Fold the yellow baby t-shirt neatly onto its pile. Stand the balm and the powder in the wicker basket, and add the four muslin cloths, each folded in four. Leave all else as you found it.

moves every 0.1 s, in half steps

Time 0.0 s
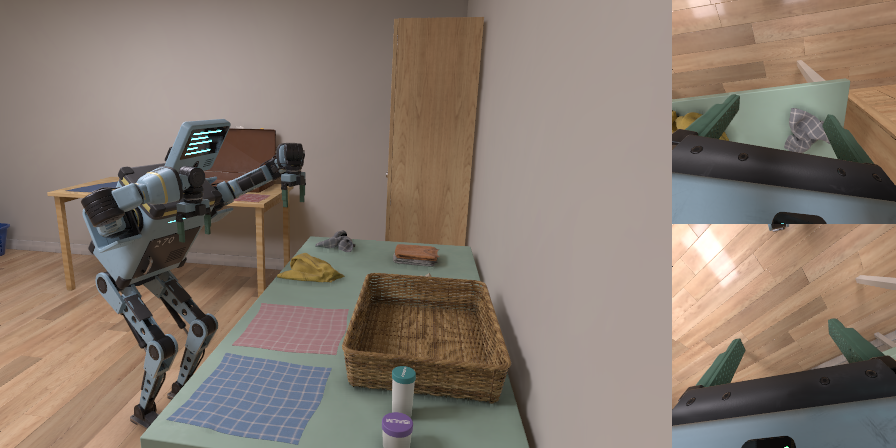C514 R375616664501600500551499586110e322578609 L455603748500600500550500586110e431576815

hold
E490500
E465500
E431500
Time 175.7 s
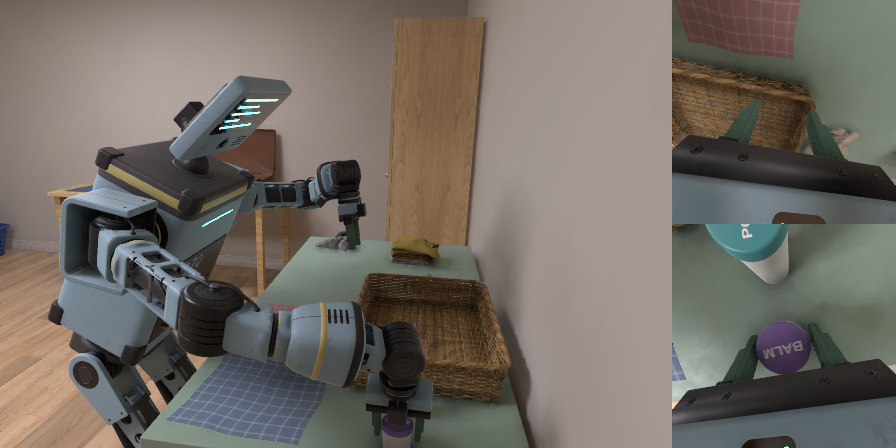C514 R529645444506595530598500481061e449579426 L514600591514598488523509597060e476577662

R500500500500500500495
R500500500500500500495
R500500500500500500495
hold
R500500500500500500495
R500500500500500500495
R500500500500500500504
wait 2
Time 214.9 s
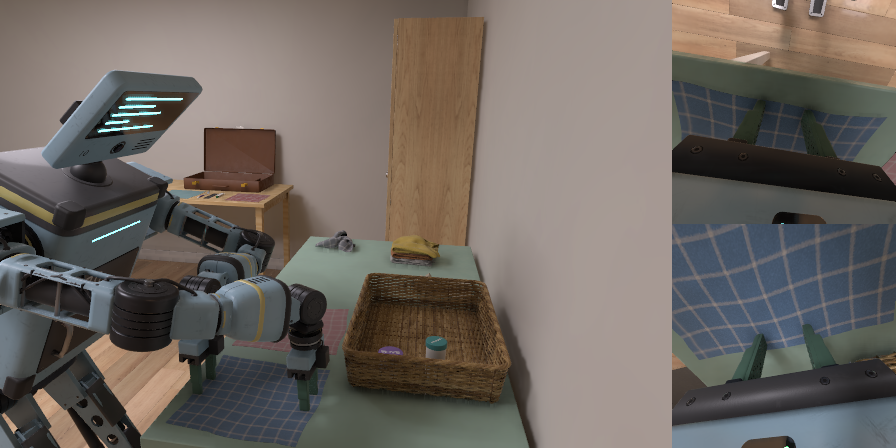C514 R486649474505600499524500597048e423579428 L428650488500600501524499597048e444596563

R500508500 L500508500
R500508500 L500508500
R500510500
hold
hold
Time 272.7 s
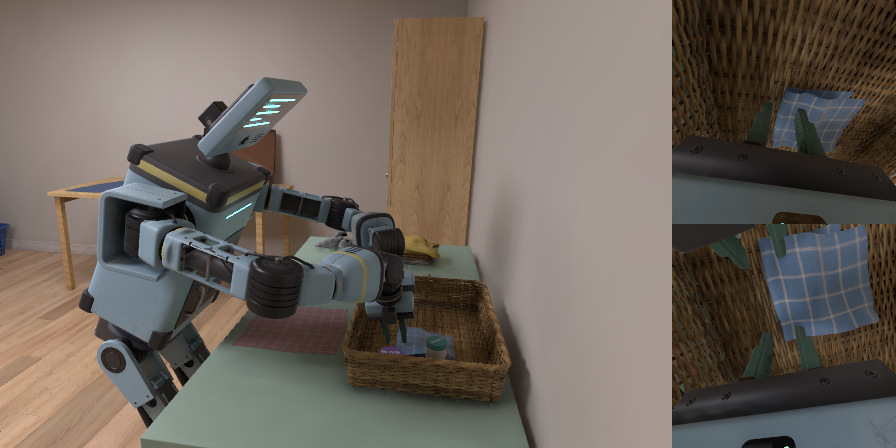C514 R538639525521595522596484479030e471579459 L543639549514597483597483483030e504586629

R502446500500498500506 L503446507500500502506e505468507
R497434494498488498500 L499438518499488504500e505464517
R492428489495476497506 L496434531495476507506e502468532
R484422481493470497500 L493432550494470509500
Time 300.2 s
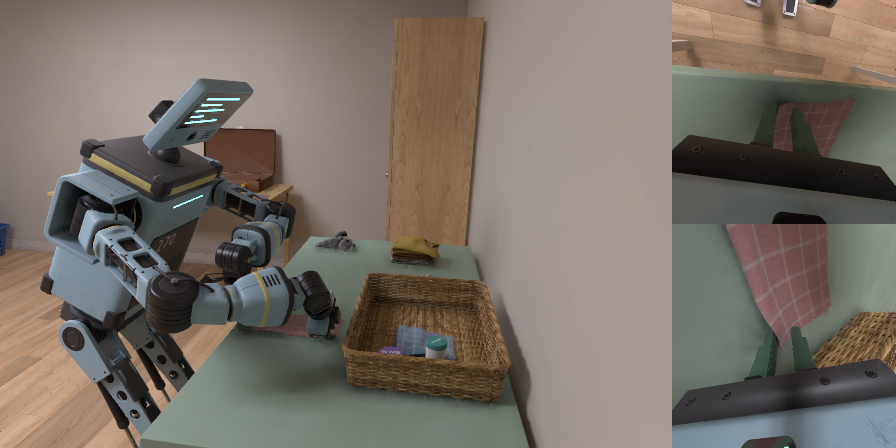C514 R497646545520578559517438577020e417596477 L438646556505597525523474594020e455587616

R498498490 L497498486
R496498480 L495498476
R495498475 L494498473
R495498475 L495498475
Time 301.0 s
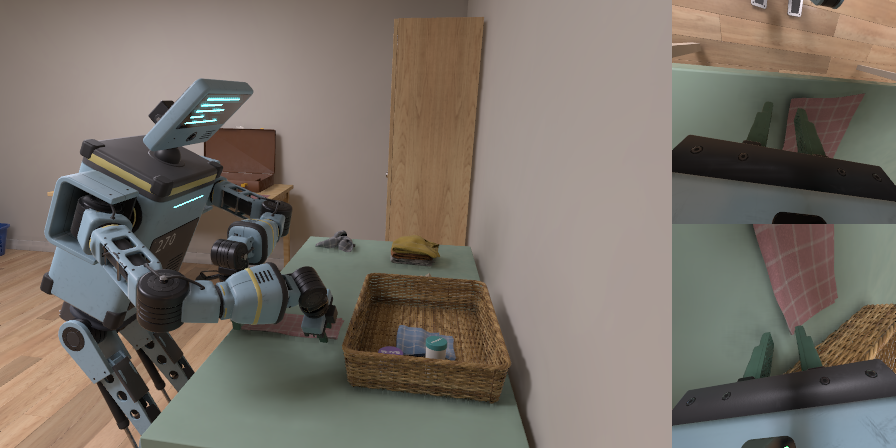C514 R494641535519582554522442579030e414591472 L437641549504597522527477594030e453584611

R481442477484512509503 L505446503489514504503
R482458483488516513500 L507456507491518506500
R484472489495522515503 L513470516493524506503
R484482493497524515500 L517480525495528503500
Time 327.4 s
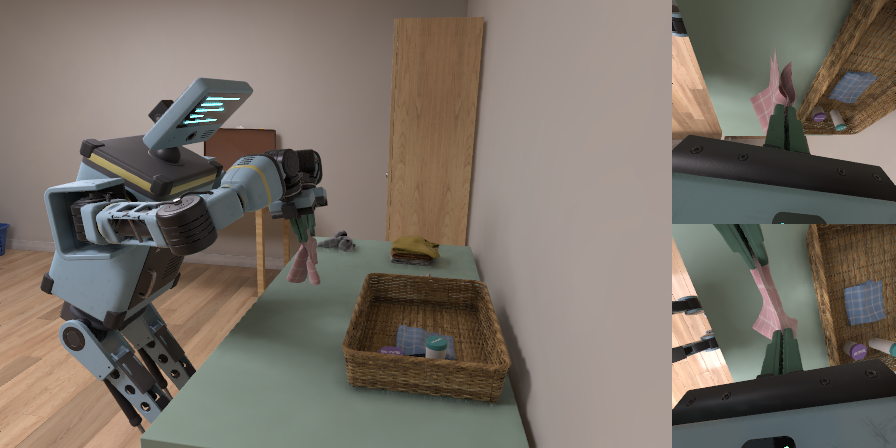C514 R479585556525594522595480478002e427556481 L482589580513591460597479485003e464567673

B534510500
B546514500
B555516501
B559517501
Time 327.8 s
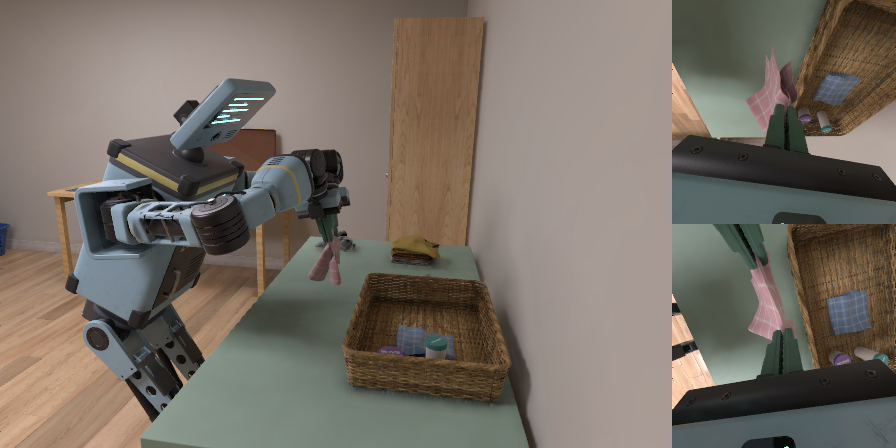C514 R498585558525594522596480478002e445556482 L502590582513591460597480486003e483567674

B559517500
B555516500
B548514500
B539511501
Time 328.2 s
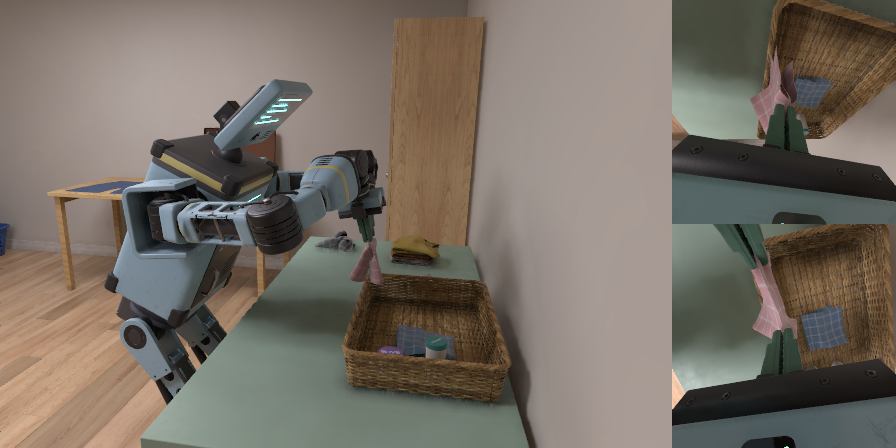C514 R524586560525594522596480479002e470556485 L527590584513591460597480486003e508567677

B527507500
B513503500
hold
hold
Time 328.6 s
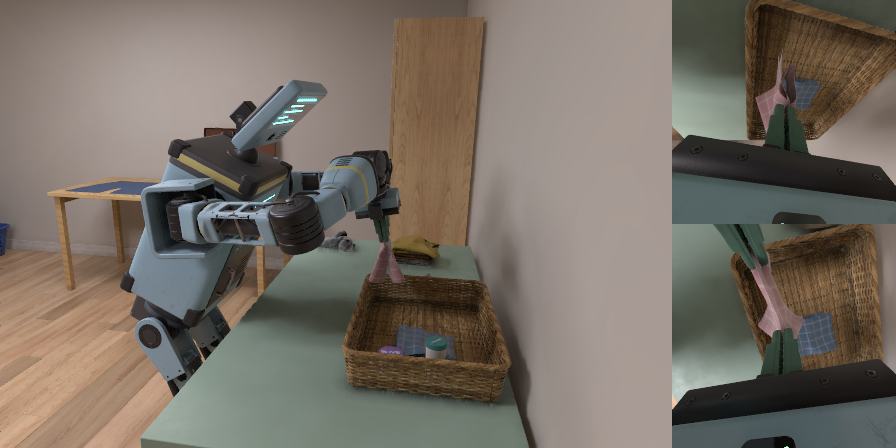C514 R531586560525594522596480479002e478556485 L535590584513591460597480486003e515567677

hold
hold
hold
hold
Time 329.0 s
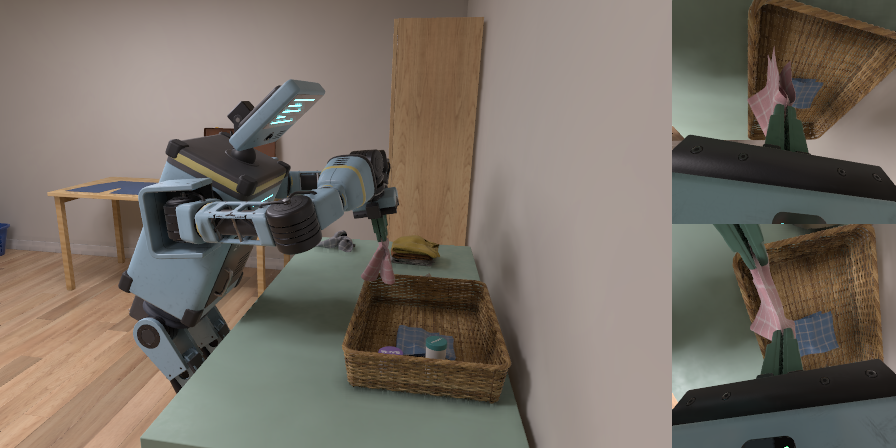C514 R531585560525594522596480479002e478556485 L534590584513591460597480486003e515567677

hold
hold
hold
hold
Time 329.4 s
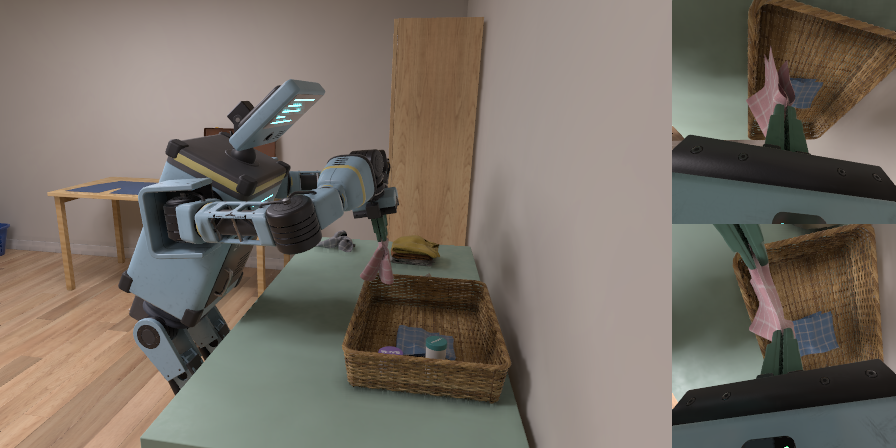C514 R530585560525594522596480479002e478556485 L534590584513591460597480486003e515567677

R500500500 L500500500
hold
hold
hold
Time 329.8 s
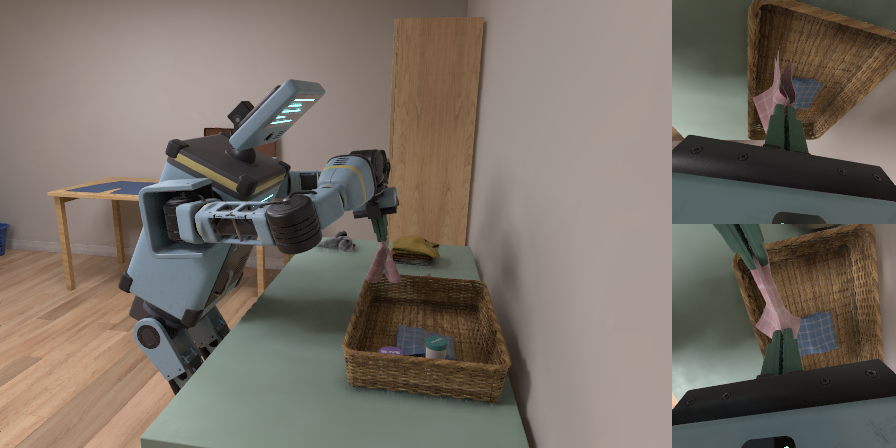C514 R530585560525594522596480479002e478556485 L534590584513591460597480486003e515567677

hold
hold
hold
hold
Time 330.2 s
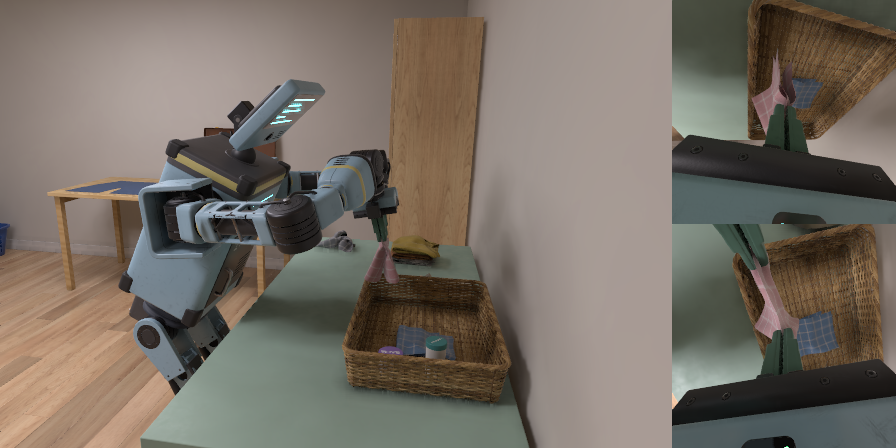C514 R530585560525594522596480479002e478556485 L534590584513591460597480486003e515567677

hold
hold
hold
hold
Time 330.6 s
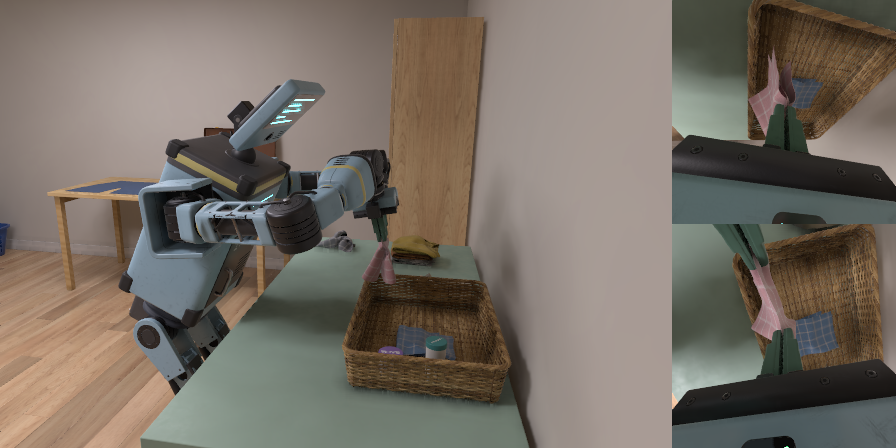C514 R530585560525594522596480479002e478556485 L534590584513591460597480486003e515567677

hold
hold
hold
hold
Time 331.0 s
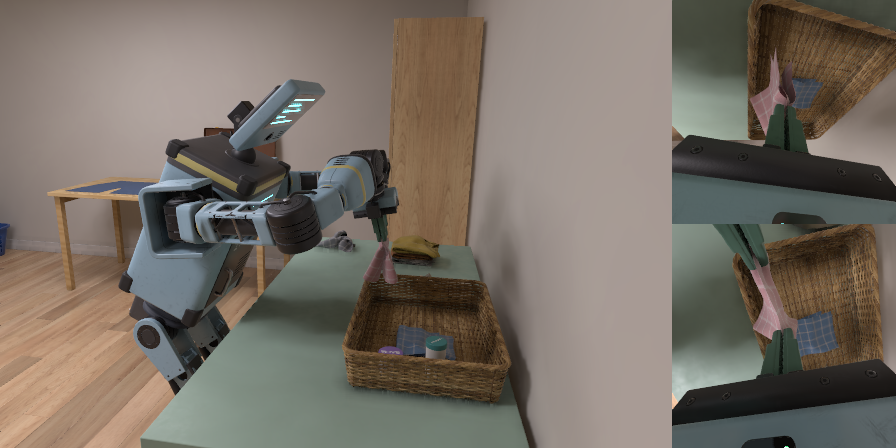C514 R530585560525594522596480479002e478556485 L534590584513591460597480486003e515567677

hold
R522500498500500498500 L522500500500500498500
R544502495499500496500 L542502498
R554506495 L555506497499500496500
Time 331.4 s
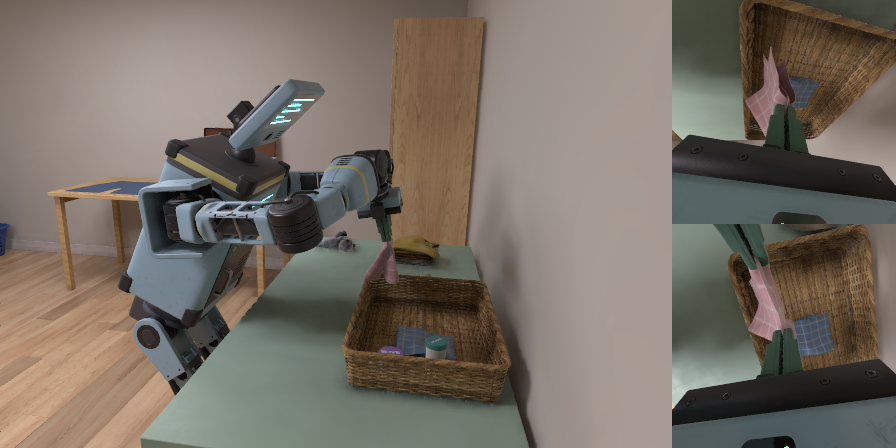C514 R535585560526594522595479479002e479557487 L538590584514590460597479486003e515567676

R552506496499502496500 L555508497
R552508496499502494500 L552508496499498496500
R552508494 L552508494499498494500
R552510494499500496500 L554510493
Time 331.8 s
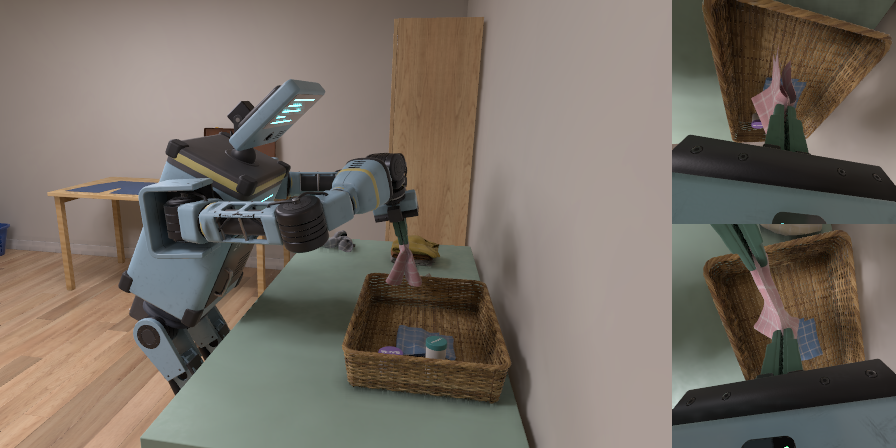C514 R546587559528594521595476478002e482558491 L550592583516590459596476486003e516569673

R551512492499500494500 L554512495499500496500
R553514491 L554512493499500494500
R553514491499502494500 L553514491
R551514490 L553516491499498496500
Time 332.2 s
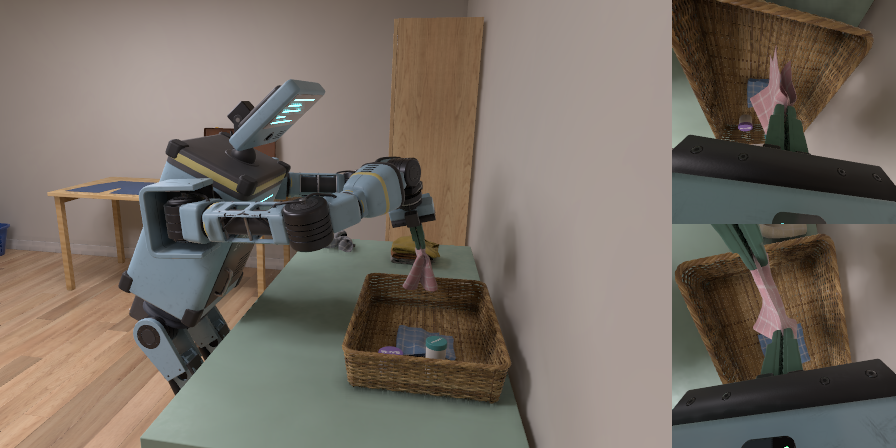C514 R557590558531593521594473478002e485559496 L561594582518589459596474486003e517570669

R551518488499500496500 L551518490499498496500e504498477
R553520489499500496500 L553520489499498494500
R553524489499502494500 L555524489
R553526489 L553528489499500496500
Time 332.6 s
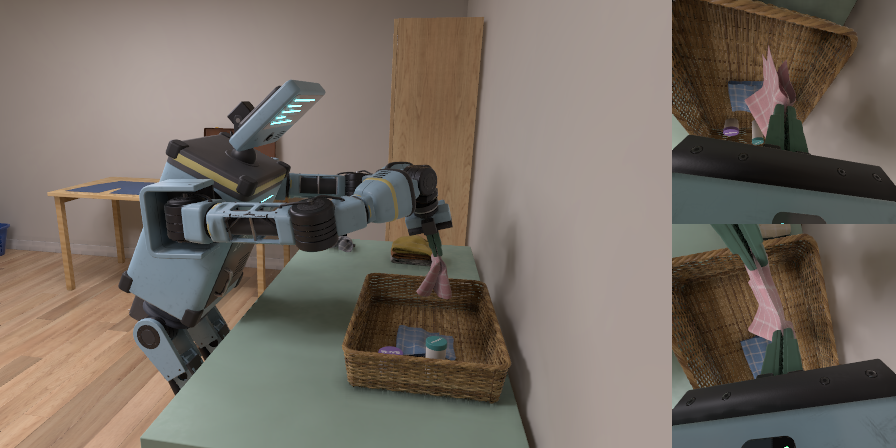C514 R569594556534592520593471478002e487561502 L572599580521588458595472487003e517570663

R553530489497500496500 L553532489499498494500
R553532489499500494500 L555534489499498494500
R553534489 L555536489
R553536489499500494500 L555536489499498496500
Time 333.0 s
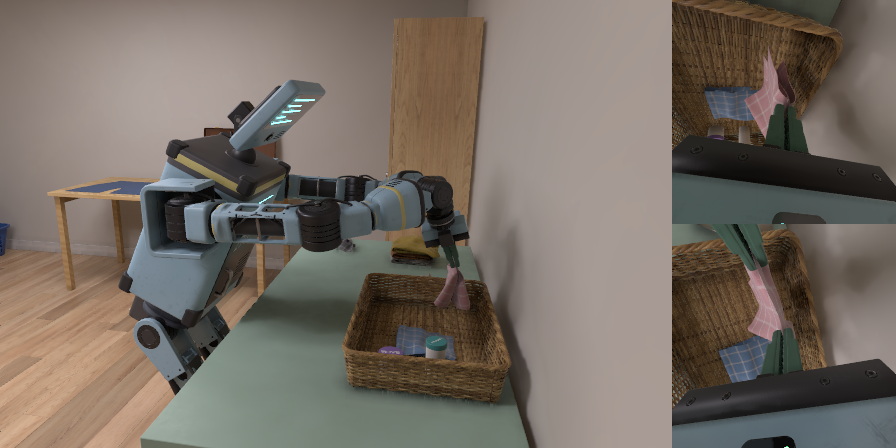C514 R580602553536591519592468478002e490563511 L584606577523588458594469488003e518572654

R551534490 L551536490499498494500
R531522494499502496500 L531524494
R512508498 L512508498
hold
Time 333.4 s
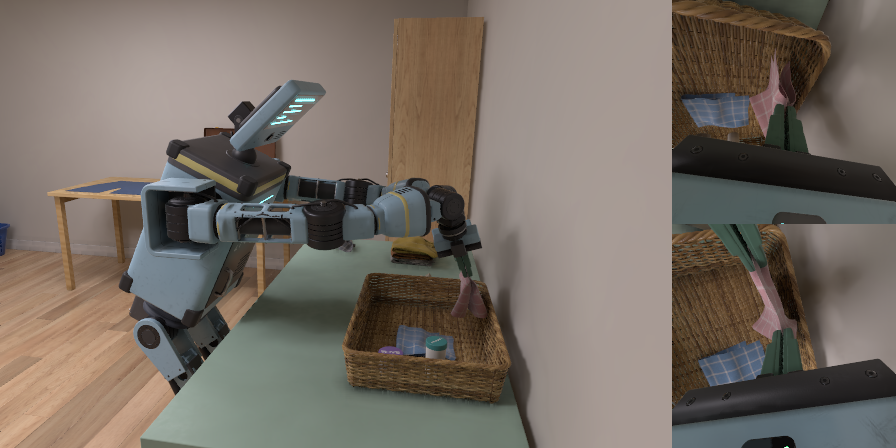C514 R587607552538591519591466477002e492565519 L591611576525587457594467489003e517573647

hold
hold
hold
hold
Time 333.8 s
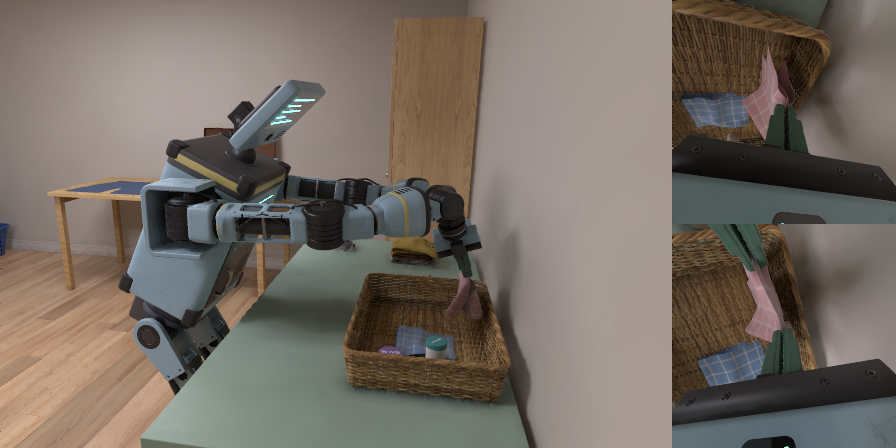C514 R587607552538591519591466477002e492565518 L591611576526587457594467489003e517573647

hold
hold
hold
hold
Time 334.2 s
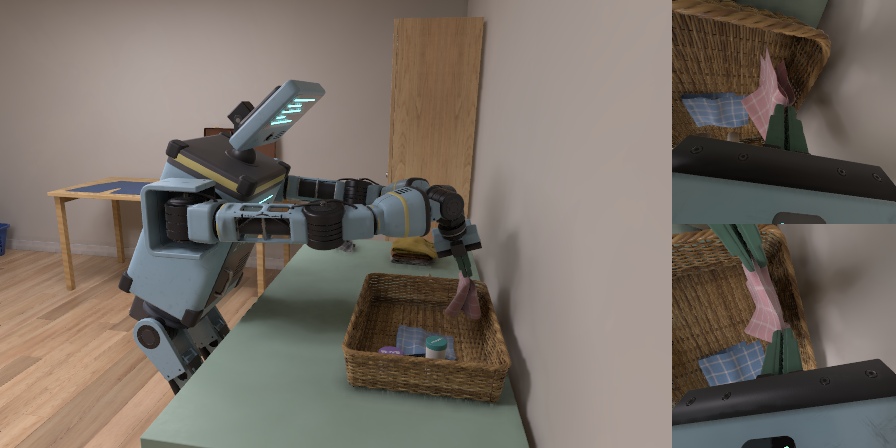C514 R587607552538591519591466477002e492565518 L591611576526587457594467489003e517573647

hold
hold
hold
hold
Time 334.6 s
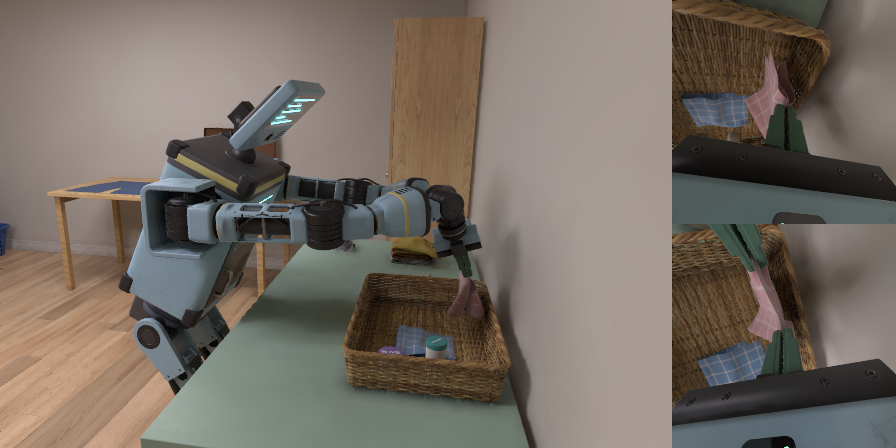C514 R587607552538591519591466477002e492565518 L591611576526587457594467489003e517573647

hold
hold
R515508501498500492500 L516510501498498490500
R527518503497502484500 L531518502496498482500
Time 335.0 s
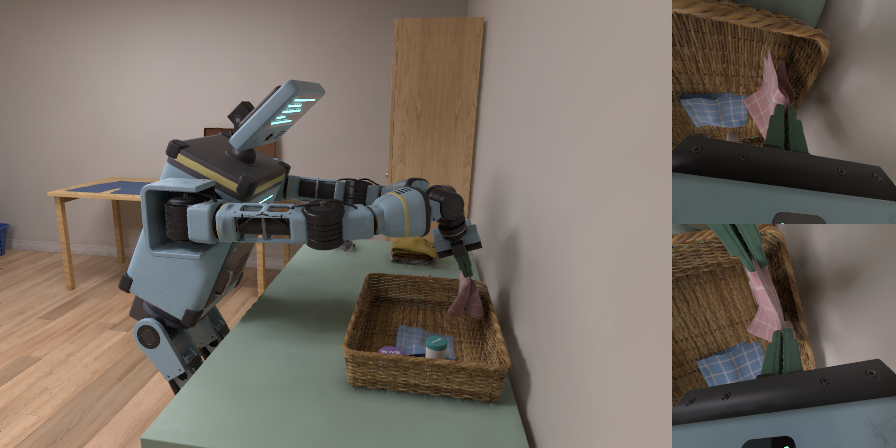C514 R588607552540590518591464477002e492565519 L592612576528586457593464489003e517574647

R529526504494502481500 L531524502496498480500
R521524502496502480500 L523522502496496480500
R508526500497502486500 L512526500497496486500
R502526500 L504526499
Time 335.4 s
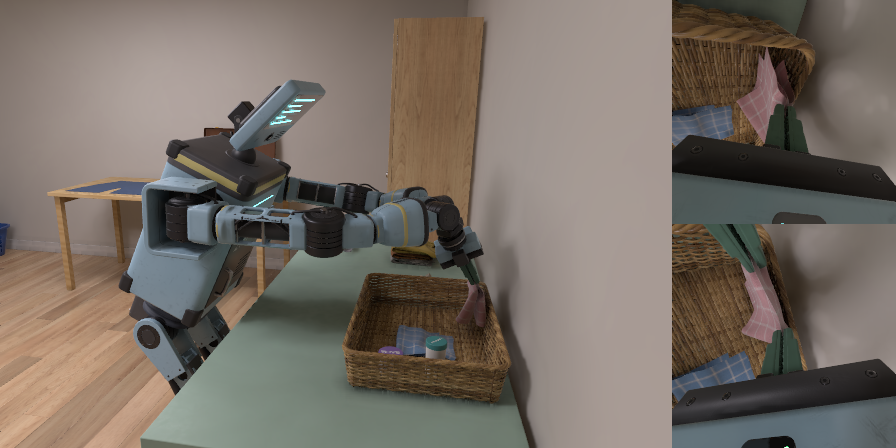C514 R592612552551585515585452477002e492570516 L597617576539581456588453492003e517579650

R498526500 L500524500
R494524501 L498522502e499504504
R486516503500500502500 L490516502502502502500
R480510502501500504500 L482508504505502503500
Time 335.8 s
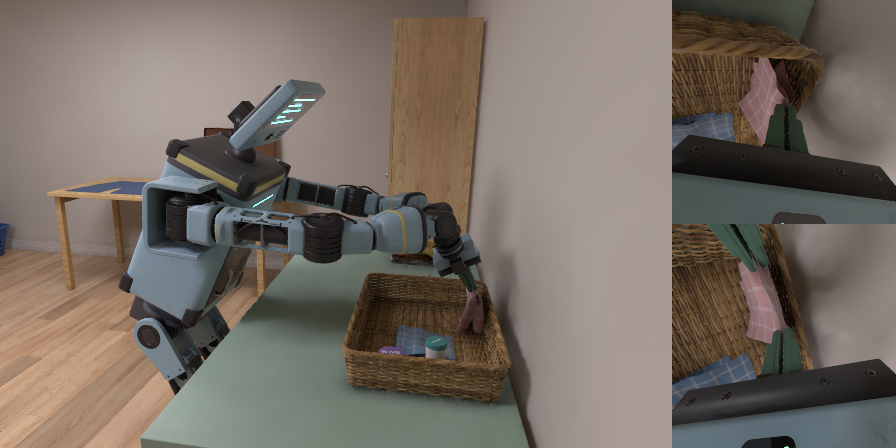C514 R591617553551585515585452477002e491572515 L596622576539581456588453492003e516580651

R470508504501500506500 L473508505505502503500
R463506507501498506500 L465506507505502503500
R459506508 L461506510505504503500
R459506508501500504500 L461504508505504503500
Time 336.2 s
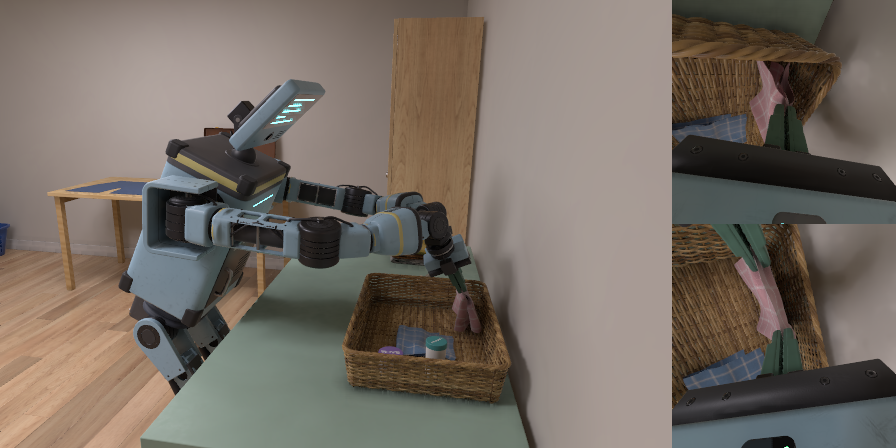C514 R584618554549586516586455477002e489573507 L589623578537583459589455488003e516581656

R461508508501500506500 L465506507507504503500
R465508507504498507500 L467506507507504503500
R467508507504498507500 L469506506507504505500
R467506507503498505500 L469506506509504504500
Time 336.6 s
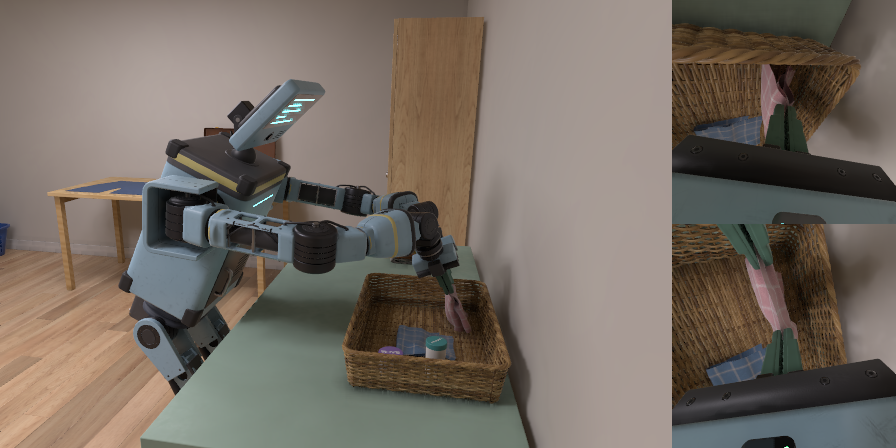C514 R576620556545588517589460477002e487574502 L582624579534586462589458484003e516582661

R465506507503500505500 L469506506509504504500
R469508506501500506500 L471506506507504503500
R480506504501498504500 L480504504
hold
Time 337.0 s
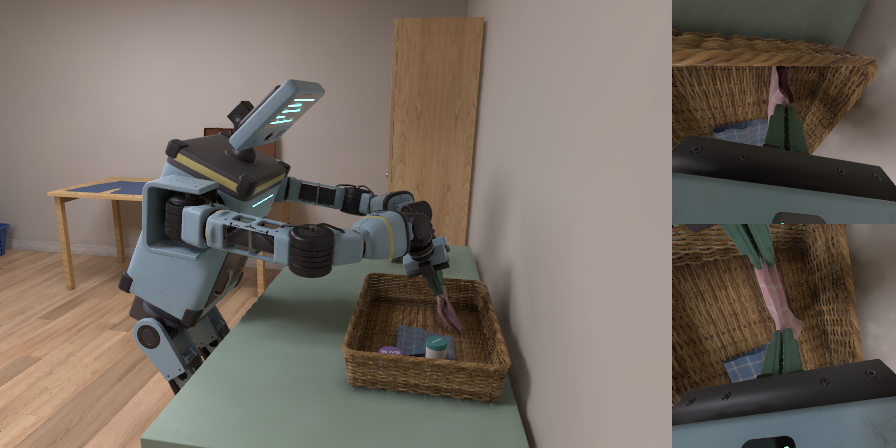C514 R570621557542589519590463477002e486574499 L576625580531588465589460480003e516582663

hold
hold
hold
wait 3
R486508503501500504500 L488508502504502501500
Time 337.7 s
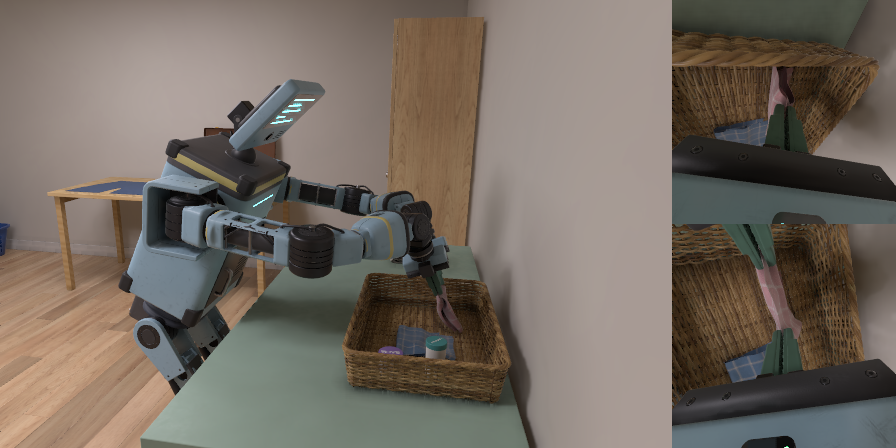C514 R570621557541589519590463478002e486575499 L576625580531588465590460480003e516582663

R473516505503500505500 L476514505509504504500e501494504
R468522504503500505500 L471518506509504504500
R470522504503500505500 L473518505509504504500
R471522506503500505500 L473522505509504504500
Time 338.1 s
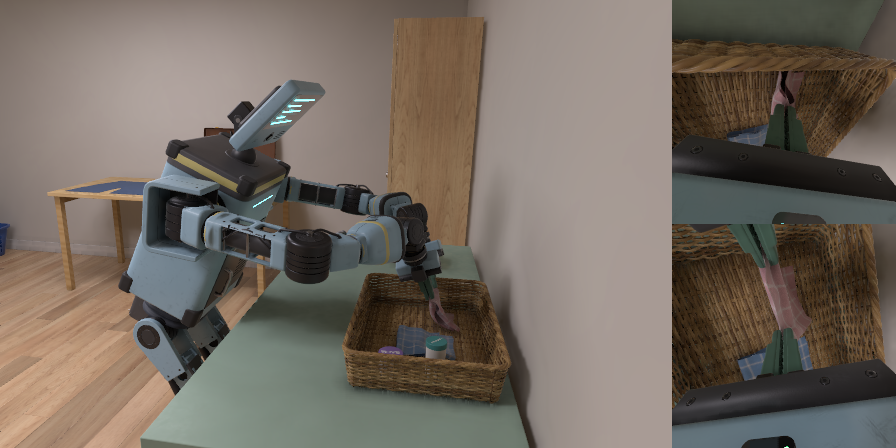C514 R564625558538590521591467477002e484577496 L571629581528591470590464475003e516582664

R471524506503500505500 L475522505509504504500
R472526504503498505500 L476522505509504504500
R475526505503498505500 L478522504509504502500
R476528505503498505500 L478524504509502502500
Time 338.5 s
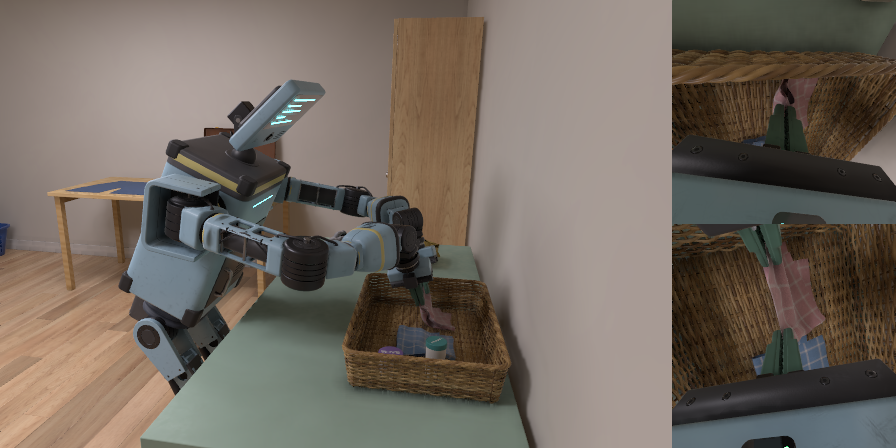C514 R558631559534591523593471477002e482580493 L566633582525594475590468470003e516583664

R476530505505500505500 L479526506511502502500
R478530504505500503500 L480524504511504502500
R478528502503498504500 L480522504509502502500
R478528504503498504500 L482522504509502502500
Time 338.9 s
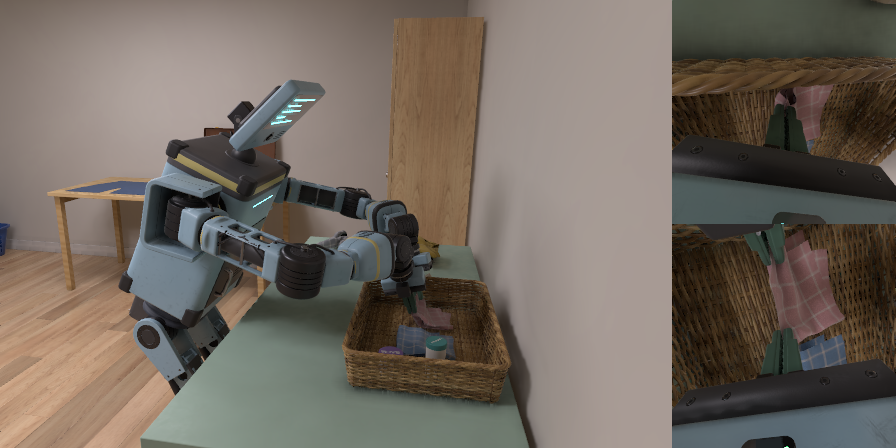C514 R553637560531591526594474477002e480584491 L561638583523595481590472467003e516584663

R480526504503498504500e493506493 L482522504509502504500
R480524504503500505500 L484518503509502504500
R482520504503500505500 L486514503507502503500
R488516502 L490510502504500501500
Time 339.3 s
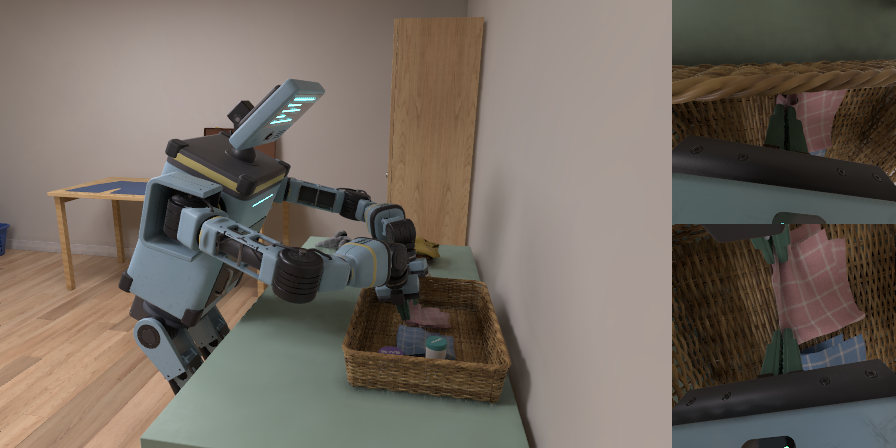C514 R549642561528592528595478477002e479586490 L558642584520597486590476464003e515585661

R496504501 L496504501502500500500
L500500500
hold
R500500500502500500510 L502500500500500500510
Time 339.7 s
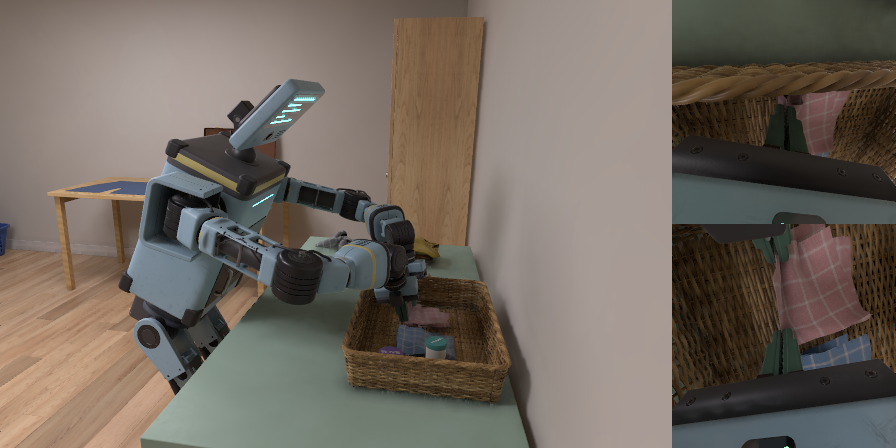C514 R548643561528592529595478477003e479586490 L557643584520597487590476464006e515585661

R500500500502500500507 L500500500500500500506
R500500500500498500506
L498500500500500500506
R498500500500500500510 L498500500500500500514
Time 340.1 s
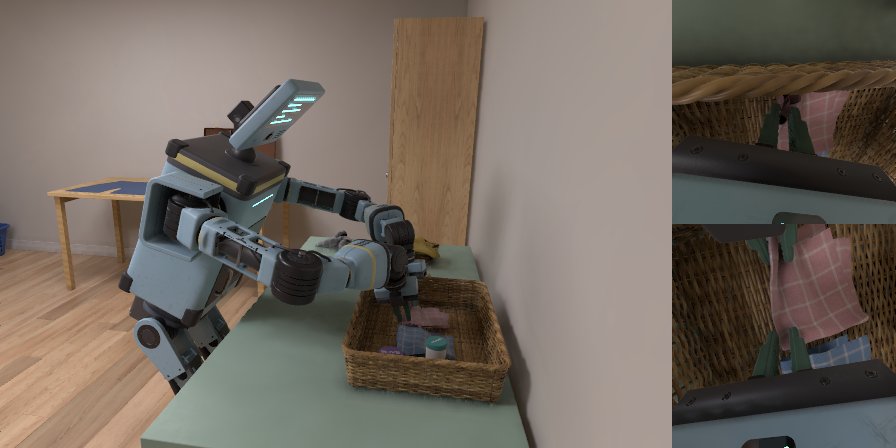C514 R548643561528591529595478478021e478586490 L557643584520597487590476464020e515585661

L498500500
R496500499 L496500501
R492498500500498502500 L488500502500498502500
R488498502501498504500 L480500504501496504500
